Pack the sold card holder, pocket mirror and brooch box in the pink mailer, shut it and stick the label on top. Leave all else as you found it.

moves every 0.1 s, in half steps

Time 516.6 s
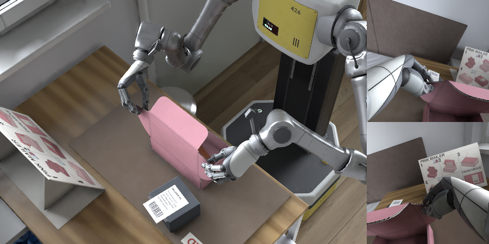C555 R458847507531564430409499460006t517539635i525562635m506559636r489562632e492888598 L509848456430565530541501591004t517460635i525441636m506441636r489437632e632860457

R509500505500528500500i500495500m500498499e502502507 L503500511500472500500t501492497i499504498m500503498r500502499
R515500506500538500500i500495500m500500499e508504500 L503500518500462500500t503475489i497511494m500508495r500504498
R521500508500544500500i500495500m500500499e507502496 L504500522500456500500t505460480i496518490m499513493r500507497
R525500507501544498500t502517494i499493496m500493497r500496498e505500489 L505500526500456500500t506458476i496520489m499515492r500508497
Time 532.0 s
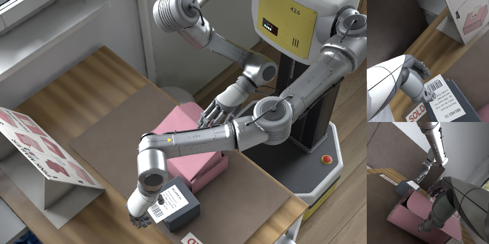C555 R516862496459585466436447444085t510500634i524601635m507601636r488602631e490775539 L467870433534591522576459551045t514480634i525418636m507419636r488418631e552808467

R480484484
R474484480
R473494478
R473504480e482496512
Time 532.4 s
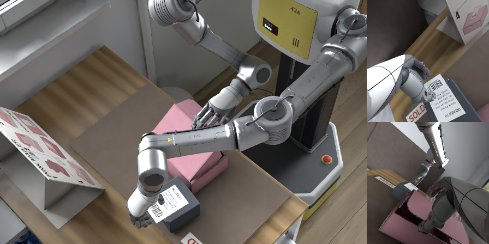C555 R511860492459585466436447444086t510499634i524601635m507601636r488602631e486772542 L467869433534591522576459551045t514480634i525418636m507419636r488418631e552808467

R473512480t500501500e488502507
R473514478501500498500e485506508
R473514478501500496500t500502500
R473514480501500496500e469520514
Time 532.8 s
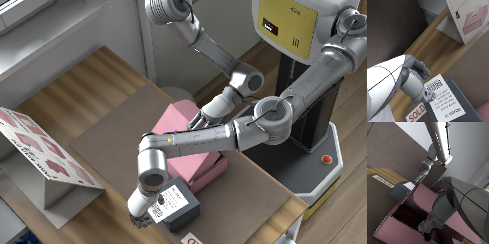C555 R506863487460585467436448444085t510500634i524601635m507601636r488602631e484773543 L467870433534591522576459551045t514480634i525418636m507419636r488418631e552808467

R474514482503498497500e466524515
R478512483504498495500e470522517
R486506490e478518512
hold
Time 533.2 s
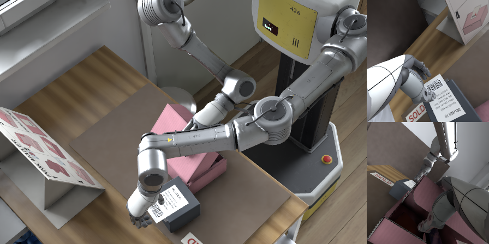C555 R500866483463587469434452442085t510500634i524601635m507601636r488602631e478777546 L467870434534591522576459551045t514480634i525418636m507419636r488418631e552808467

Rt500501500
hold
R501496504
R504486507498506499500
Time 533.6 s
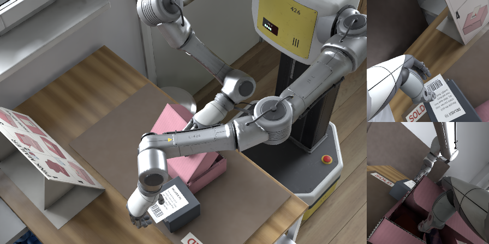C555 R500866483463587469434451442084t510501634i524601635m507601636r488602631e478777546 L467869433534591522576459551045t514480634i525418636m507419636r488418631e552808467

R509474513498510501500
R517462519498508499500
R523456523501504498500i500498500m500499500r500498500
R524454524503500497500t500503500r500495500e505462512
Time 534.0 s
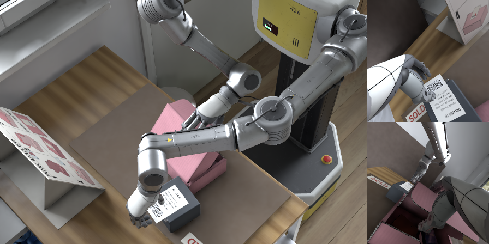C555 R503859486462587470431451446084t510501634i524601635m507601636r488602631e479773547 L467869433534591522576459551045t514480634i525418636m507419636r488418631e552808467

R526456526504500495500t500508501i500496501m500498500r500494500
R526456526506500493500t500501500i500498500m500499500r500499500
R521456527509500490500t500502500i500496500m500496500r500498500
R518462524512500487500t500502500m500495500r500497500
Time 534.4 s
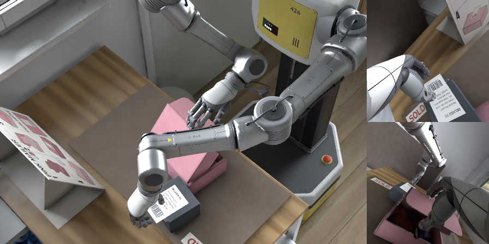C555 R509849492467590473429457444077t511505634i524597636m506599636r488598631e478765551 L467869433534591522576459551045t514480634i525418636m507419636r488418631e552808467

R513470520513500485500i500497500
R507482512t500501500i500499500m500500499
R503492505503500497500t500505500i500496500m500499500
Rt500500499i501499500m500498500
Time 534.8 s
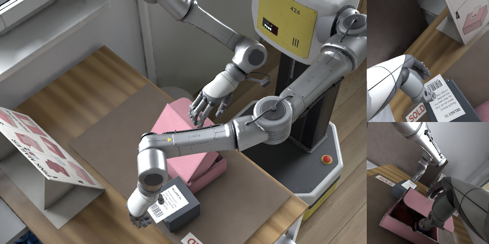C555 R511846495473594479426466442071t512508634i524594636m506596635r488595631e476761555 L467869434534591522576459551045t514480634i525418636m507419636r488418631e552808467

Rt500501500i500499500m500498500
Rt500499500i500501500
hold
R501498504
hold
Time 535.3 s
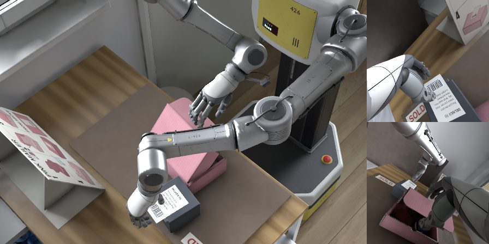C555 R510845495473594479426466442069t512508634i525593636m506594635r488595631e476761555 L467869434534591522576459551045t514480634i525418636m507419636r488418631e552808467

R499498504
hold
hold
hold
R499492498503500497500t500502500i500498500m500498500r500497500
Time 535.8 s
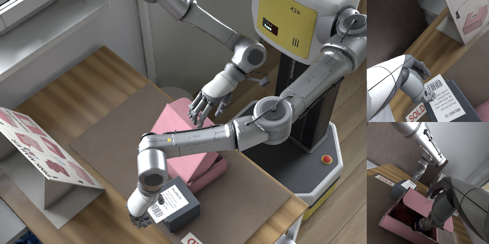C555 R510845495473594479426466442069t512508634i525593636m506594635r488595631e476761556 L467869434534591522576459551045t514480634i525418636m507419636r488418631e552808467

R491486493506500493500t500504500m500499500r500495500e488488520
R475482485507500491500t500501500i500499500m500499500r500499500e479488529
R465484478507500490500t500502500i500497500m500496500r500497500e472494534
R465496478507500490500t501504500i500495500m500495500r500496500e474506526
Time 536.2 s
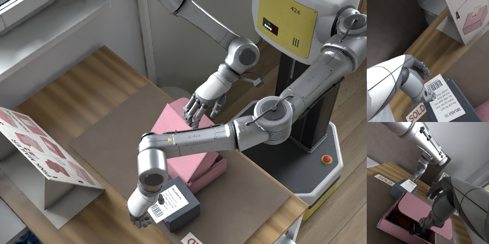C555 R506843491479596484424474440064t512511634i525591636m506592635r488591631e472758561 L467869434534591522576459551045t514480634i525418636m507419636r488418631e552808467

R472510482507500490500m500495500r500495500e479514517
R486524490507500491500t501504500i500495500m500495500r500495500
R501532498504500495500t501504500i500495500m500495500r500495500
R508532502497500503500t501504500i500495500m500495500
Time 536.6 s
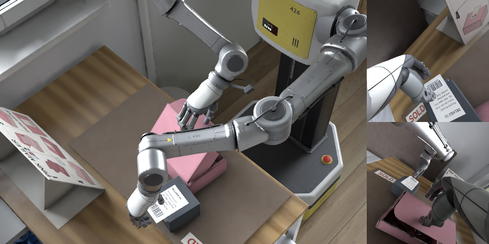C555 R502848489485598489423482439053t513515634i525585636m506585635r488585631e469762562 L467869434534591522576459551045t514480634i525418636m507419636r488418631e552808467

R510530503487500515500t501504500i500495500m500495500r500496500
R512530503477500529500t501504500
R510532503472500534500t501504500e535542441
R504532499t500503500i500498500
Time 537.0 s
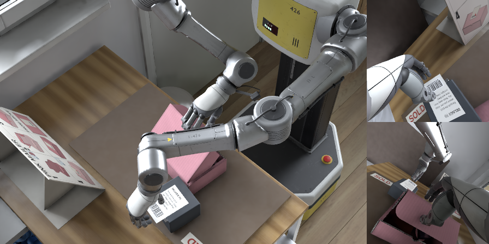C555 R503854489469592475428460443046t513518634i525580636m506580635r488581631e474769553 L467869434534591522576459551045t514480634i525418636m507419636r488418631e552808467

R497532495497500503500t500507499i500496499m500498499
R491532493506500493500t501512498i500494499m500497499
R493530496506500493500t500508499i500497500m500498500r500493500
R499528502495500505500t500505499
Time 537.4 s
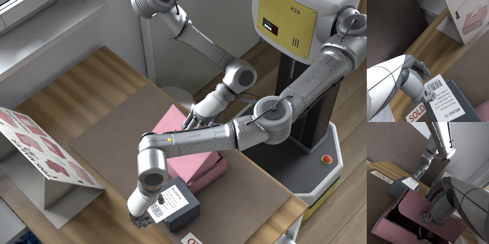C555 R502860488470592477428462443039t514522634i525576635m506577634r488579631e474774551 L467869434534591522576459551045t514480634i525418636m507419636r488418631e552808467

R509528507485500516500t500504500i500499500e522536467
R507518504487500515500t500505500
Rt500505500
Rt500506499
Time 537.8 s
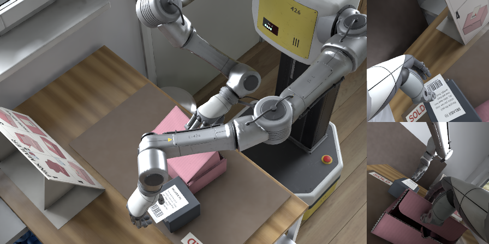C555 R503864488463588470431452445040t514521634i525576635m506577635r489574631e477778547 L467869434534591522576459551045t514480634i525418636m507419636r488418631e552808467

Rt500505499
R500502500t500505499
R502508501499502502500t500505500
R505516504497502503500t500505500
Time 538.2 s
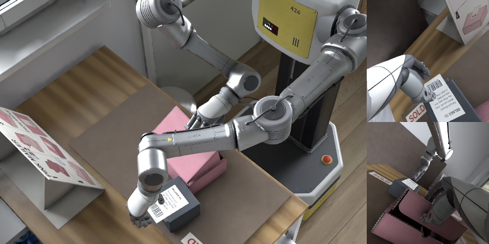C555 R503865488462588470431452446039t514521634i525576635m506578635r489574631e477779546 L467869434534591522576459551045t514480634i525418636m507419636r488418631e552808467

R507520504t500505500
R507518506500500500500t500504499
R506514508512500487500t500502500
R506512510523500471500t500501500i500499500e468484532
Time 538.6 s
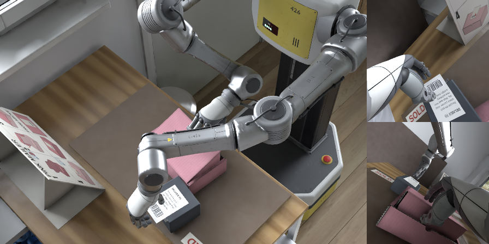C555 R505868489462588470431452446042t513519634i525577635m506578635r488574631e477782545 L467869434534591522576459551045t514480634i525418636m507419636r488418631e552808467

R507510510527500464500i500499500m500499500e464478540
R509508511526500466500
R508510509520500473500r500501500
R505514505517500478500t500501500
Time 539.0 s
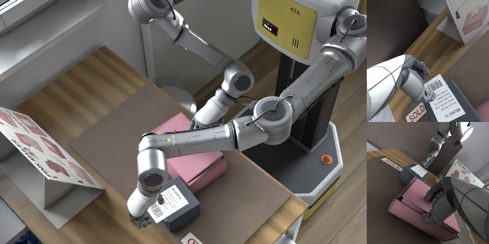C555 R507871492486599489422483439041t514520634i525576635m506579635r489574631e470779552 L467869434534591522576459551045t514480634i525418636m507419636r488418631e552808467

R503514503513500485500
R502510501507500490500
R501506502
R501500502t501503500m500498500r500498500
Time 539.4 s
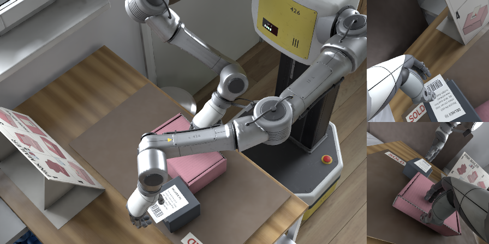C555 R508874492495600496421493439040t514521634i525576635m506578635r488575631e468780554 L467869433534591522576459551045t514480634i525418636m507419636r488418631e552808467

R501486504t501507500i500496500m500495500r500495500
R498468506502496499500t502509500r500495500
R486446506506484493500t501506500i500496500m500495500e477454545
R473434507510470488500t501505500i500496500m500495500e463442573
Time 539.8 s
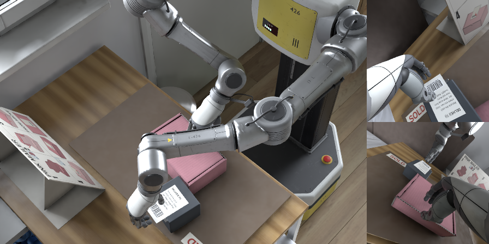C555 R507868493497600498425496434027t515529634i525572635m506573635r489570631e466775559 L467870433534591523576459551045t514480634i525418636m507419636r488418631e552808467

R458438509516458482500t500501500i500500501m501500500e453448593
R446450506518450480500t500506499i500498500m500499500e456460596
R441460504518446480500t500502500i500498500m500498500e468468584
R438468505518442482500t500503499i500497499m500498500e478472569
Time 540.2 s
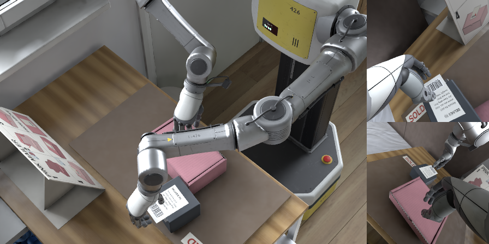C555 R496857495509599512453515413020t516533634i525570635m507570635r489569631e458765578 L467870434534591522576459551045t514480634i525418636m507419636r488418631e552808467

R438476507511440484500t500499500i500499500m500499500e482482555
R437484509502440484500m500499500e481498546
R436494513494440484500e472524548
R435502515488442484500
